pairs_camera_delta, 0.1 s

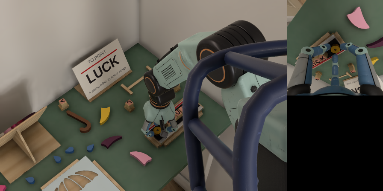R 45 105 1291, -1 59 81, -92 -32 22, 31, tips 0 -23 146, 20 12 147, -20 12 147. Camera 1152, 1 -59 -80

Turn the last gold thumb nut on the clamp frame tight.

position x=+0 y=+0 z=+0 rotation rx=+0.2 ry=-16.6 rz=-22.5 grip=-1 thumb thumb_x=+0 thumb_y=+1 thumb_z=+0 index index_x=+0 index_y=+0 index_z=+0 middle middle_x=+0 middle_y=+0 middle_z=+0
